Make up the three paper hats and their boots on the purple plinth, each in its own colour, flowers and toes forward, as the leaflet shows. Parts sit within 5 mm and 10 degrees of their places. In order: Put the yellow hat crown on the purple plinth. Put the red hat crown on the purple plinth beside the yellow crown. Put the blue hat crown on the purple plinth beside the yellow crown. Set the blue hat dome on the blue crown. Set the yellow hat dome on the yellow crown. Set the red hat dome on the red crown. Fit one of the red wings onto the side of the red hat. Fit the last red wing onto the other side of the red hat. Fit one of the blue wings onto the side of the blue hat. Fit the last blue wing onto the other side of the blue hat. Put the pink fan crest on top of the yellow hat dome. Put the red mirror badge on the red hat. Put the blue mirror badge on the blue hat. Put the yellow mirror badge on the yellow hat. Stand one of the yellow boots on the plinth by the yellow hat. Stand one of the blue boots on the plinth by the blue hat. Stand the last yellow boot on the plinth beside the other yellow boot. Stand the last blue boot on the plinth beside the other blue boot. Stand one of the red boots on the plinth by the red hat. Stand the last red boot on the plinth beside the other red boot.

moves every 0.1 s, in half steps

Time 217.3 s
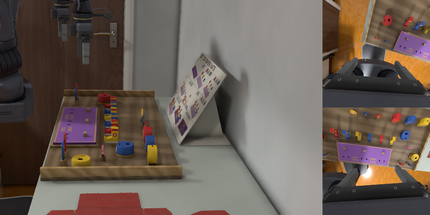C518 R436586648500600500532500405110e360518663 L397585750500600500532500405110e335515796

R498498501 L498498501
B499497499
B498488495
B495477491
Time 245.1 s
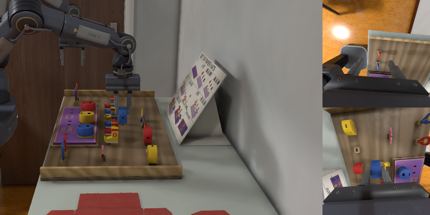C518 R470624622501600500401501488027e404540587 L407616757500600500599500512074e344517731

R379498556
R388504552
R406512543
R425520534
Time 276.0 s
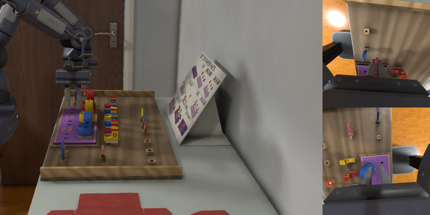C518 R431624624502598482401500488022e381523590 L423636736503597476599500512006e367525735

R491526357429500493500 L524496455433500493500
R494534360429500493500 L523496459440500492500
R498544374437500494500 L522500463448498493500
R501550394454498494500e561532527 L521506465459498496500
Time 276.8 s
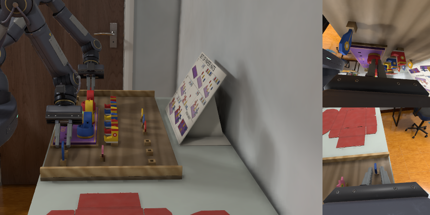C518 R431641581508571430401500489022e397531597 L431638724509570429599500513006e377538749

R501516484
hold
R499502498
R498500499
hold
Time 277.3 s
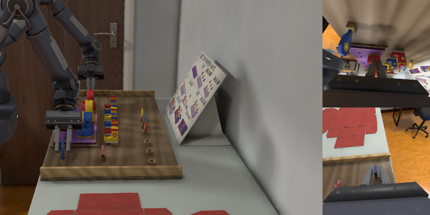C518 R431643579508571430401500489022e398532597 L431638724509570429599500512006e377538749

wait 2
L501498496
L502498492502500501500
L502498488
L499498489
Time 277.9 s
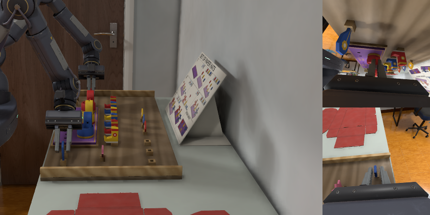C518 R431643579508571430401500489022e398532597 L432638723508571430599500512006e377538748

L499498489
L499500489
L499500489
L499500489
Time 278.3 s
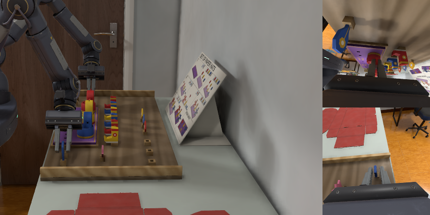C518 R431643579508571430401500489022e398532597 L432638721508571430599500512006e377537748

L499498489
L499498489
L499498489
hold
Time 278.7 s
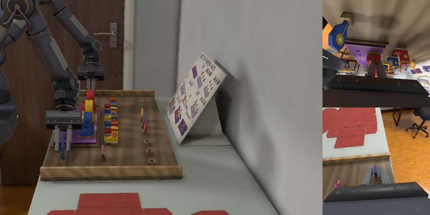C518 R431643579508571430401500489022e398532597 L432638719509571430599500513006e378537747

hold
hold
L499500498
hold
hold
L498498499
R498498499500500500478 L498498499500500500516
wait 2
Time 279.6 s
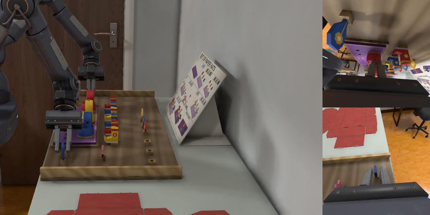C518 R431643579508571430401500489022e398532597 L432638718508571430599501512006e378537747

hold
hold
hold
R496490499 L497488510
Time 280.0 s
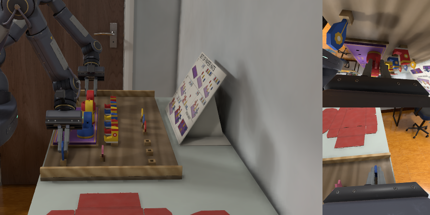C518 R432643579508571430401500489006e398532597 L432638718508571430599501512022e378537747

R496474499 L494470527
R501462504504500499500 L490456539502500499500
R506460516512498502500 L484452539506500500500
R510472530529498502500 L479462521520500502500
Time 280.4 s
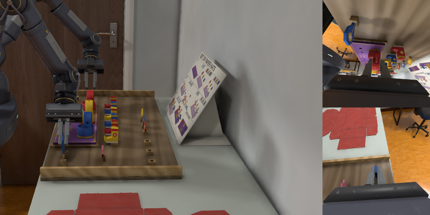C518 R432637581508573432401500488006e392528594 L430631725509572431599500513022e372534747

R514488538546500506500 L475482494541502504500
R515500542560502508500 L470498476558502507500
R518504545567500507500 L466504473569500508500
R517502549567500506500 L469504478571500507500
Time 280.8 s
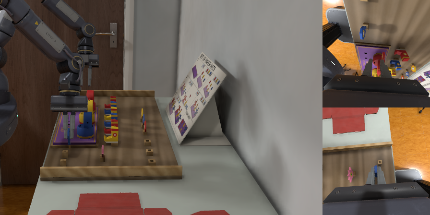C518 R435636589503594465401499488006e383526585 L425630722504592462599501512022e364524735

R516500551567500506500 L470504481569500506500
R516500551569500506500 L473506486565500507500
R518500551569500506500 L475510494557500507500
R516498551569500508500 L475516505553500505500
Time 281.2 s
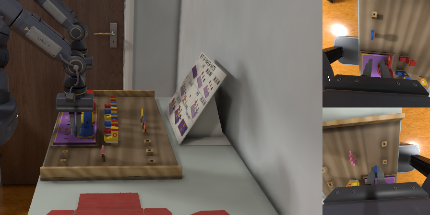C518 R439636600499599512401500488006e381528575 L419631719499600506599500512022e362519721

R514496550567500507500e520544439 L476520518553500505500
R515494548567500507500 L479522529560500508500
R514494544561500506500 L482524540569500508500
R513498541553500505500 L484522545571500507500
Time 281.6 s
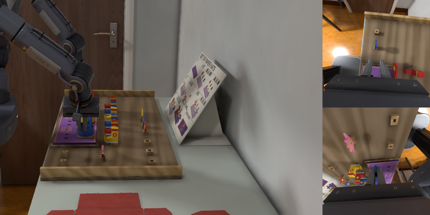C518 R442635609493584553401500488006e386537564 L415636725494589546599500512022e371522700

R513504541541500504500 L486520548569500506500
R509512532527500502500 L489522549555500504500
R502518520512500502500 L490530553534500504500
R497516511 L491532550516500503500
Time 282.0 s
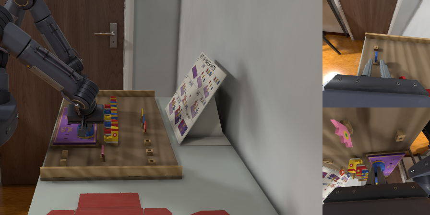C518 R444637615491571570401500488006e391546558 L413641735491564577599500512022e382535677

L493526538506500500500
L494516521
L495506509
hold
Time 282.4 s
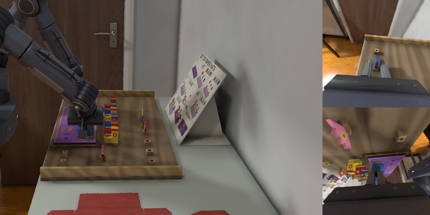C518 R444638616491571570401500488006e391546558 L412645740491561579599500512022e386540675

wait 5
L499500502
L499500504
hold
hold
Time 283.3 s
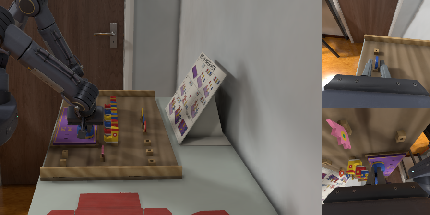C518 R444638616491571570401500488006e391546558 L413645740491561579599500512022e386540675

hold
R499498504
R500498508500502500500
R498500512
R498500512
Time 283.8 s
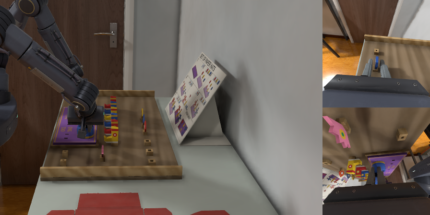C518 R444639617492571570401500489006e392546559 L413645740491561578599500512022e386540675

R497498511
R497498511
R497498511
R497498510
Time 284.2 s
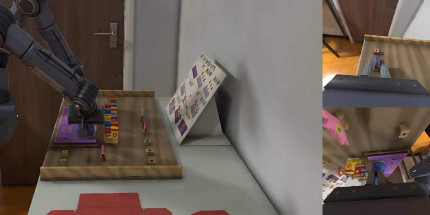C518 R444639619492571570401500489006e392546559 L413645740491561578599500512022e386540675

R497498510
R497498511
R498498512
R498498512
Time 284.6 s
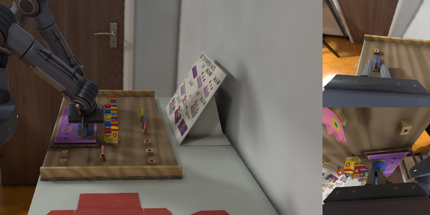C518 R444638621492571570401500489006e392546560 L413645740491561578599500512022e386540675

R497500510
hold
hold
R498498501
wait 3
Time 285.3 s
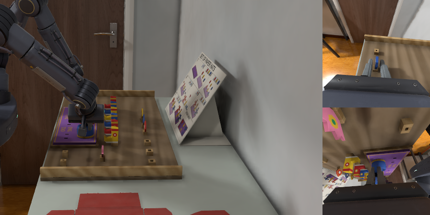C518 R444639622492571570401500489006e393546560 L413645740491561579599500512022e386540675

R498498501500500500516 L498500501500500500478
hold
hold
hold
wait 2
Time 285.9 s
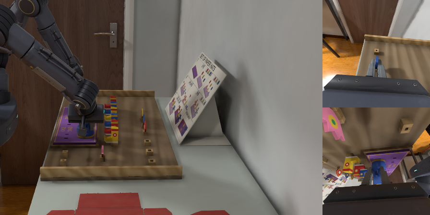C518 R444639622492571570401500489022e393546560 L412645740491561579599500512006e386540675

R499496498 L499496502
R501480482 L499480502
R507464462494500498500 L498458499498500499500
R522470442472500496500 L499438496494500498500
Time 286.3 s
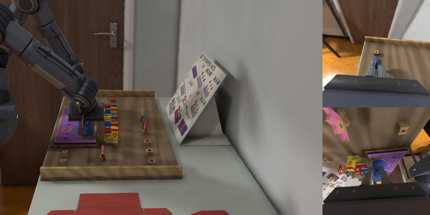C518 R444635618492572569401500489022e390544560 L413641740491562578599500512006e383536677

R538486430450500493500 L503426484488500498500
R549502427435500493500e512472552 L514426454470498497500
R552512426429500493500e523480555 L524430420447498495500
R547524435429500493500 L531450397435500493500
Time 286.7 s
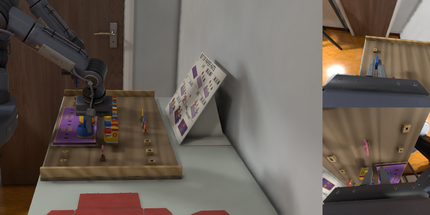C518 R454635603496593535401500489022e391537570 L416626730493577563599500512006e368522692

R540536443433500493500 L534468381430500491500
R525552464454500494500 L536484373427500493500
R512560481475498494500 L539490370425500492500
R502554492489498497500 L540496368425500492500
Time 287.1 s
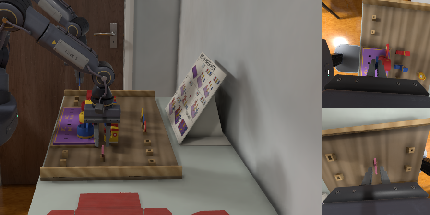C518 R460645595500600502401500488022e399538579 L424621705498598518599500512006e362518708

R499534498494500498500 L540498368425500492500
R498516501 L541498364423498492500
L540498368425498492500
L540502366428498491500
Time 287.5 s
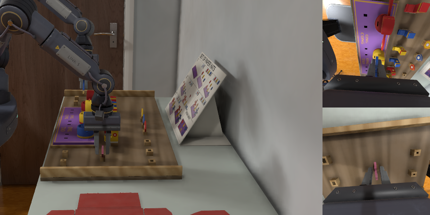C518 R460650595500600500401500489022e401540580 L432621678504594467599500512006e368521716

L538510374437498494500
L531536397457498496500
L519560430478500498500
R498500499 L508570459
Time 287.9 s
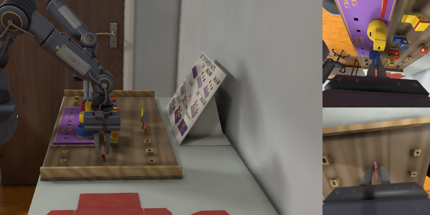C518 R460650595500600500401500488022e401540580 L439627657507580440599500512006e382529718

L502564478
L500550487
L498534493
L497516497
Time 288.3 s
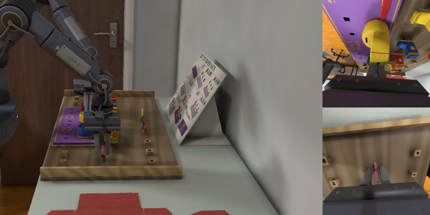C518 R460650594500600500401500488022e401540580 L440638653507579439599500512006e389534717

hold
L498500501
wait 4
L498498499
L501500496
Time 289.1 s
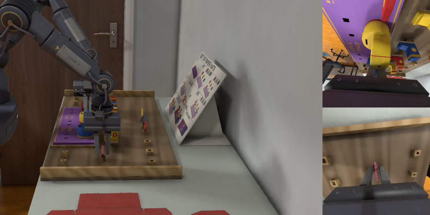C518 R460650594500600500401500488022e401540580 L439639653507579439599500512006e390535717

L502500492
L500498492
L498498491
L498498491
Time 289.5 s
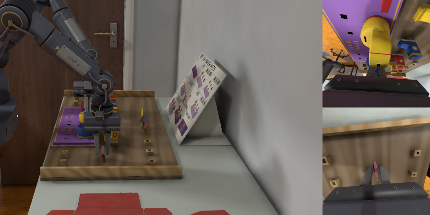C518 R460650594500600500401500488022e401540580 L440639651507579439599500512006e390535716

L498500491
L498498491
L498498491
L498500491
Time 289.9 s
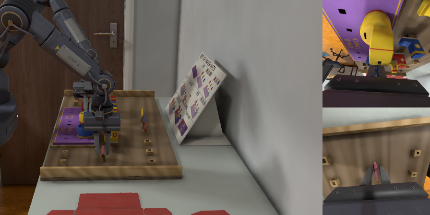C518 R460650594500600500401500488022e401540580 L440639649507579439599500512006e391535714

L500500492
L500498492
L500498494
hold
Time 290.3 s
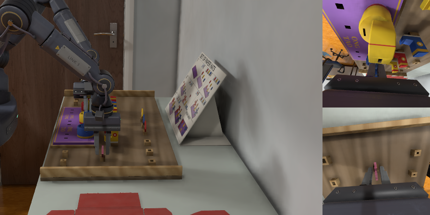C518 R460650594500600500401500488022e401540580 L441639647507579439599500512006e391536713

hold
hold
R498498501500500500485 L498500501500500500540
L498500501500500500540
L498498501501500498540
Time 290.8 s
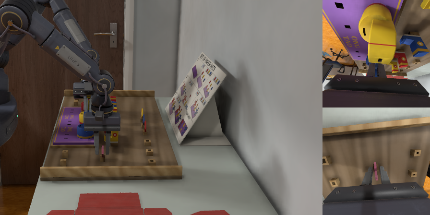C518 R460650594500600500401500488015e401540580 L441639647507579439599500512006e391536713

R499498502 L498498501501498498540
L498498499500500500537
hold
R498498501500500500497 L499500502500500500500
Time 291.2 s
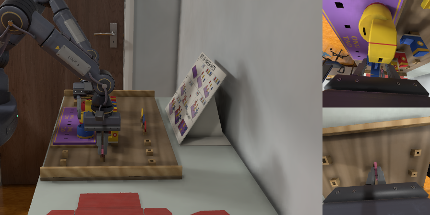C518 R460650594500600500401500488006e401540580 L441639647507579439599500512055e391536713

L498498501
R498488501 L497486511
R498470501500500500507 L494466525
R496446505 L493442546
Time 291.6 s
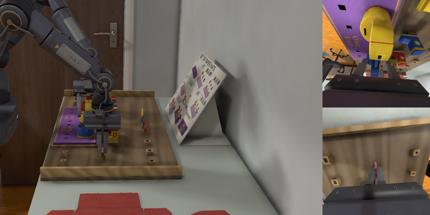C518 R460647594500600500401500489006e400539580 L440636649508579439599500513055e389534714

R495426509 L492422562
R490412526 L500426584504508495500
R483404551e461466511 L516448607512520489500
R476410579 L530470624520534481500
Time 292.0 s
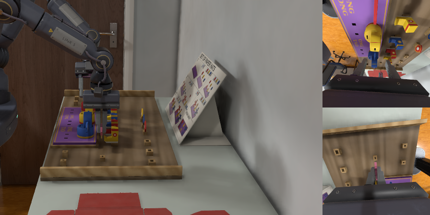C518 R458630600501600500401501489006e392532582 L441622666507581442600496506055e378527721

R471432596 L535486621526546475500
R466452613 L537492622530556469500
R465470617 L534494617531560472500
R464482621 L536494617531560474500
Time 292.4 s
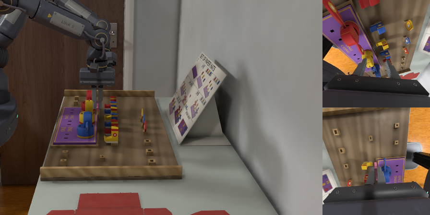C518 R452619622500600500401500488006e389527589 L448620691505590457592479468055e378528726

R463492623 L536494617530560478500
R465496625 L535494619531562480500
R465498623e524508551 L534492617530564484500
R466498615 L535492615529564488500
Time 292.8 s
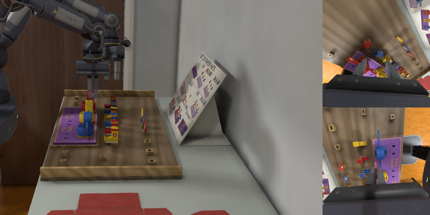C518 R444618647500600499401500488006e392527599 L455619716503597475565479427055e381531730

R468498605 L535492613530564490500
R472504592 L533492612529562494500
R478512573 L532490608526556497500
R484518547 L531492597520546498500
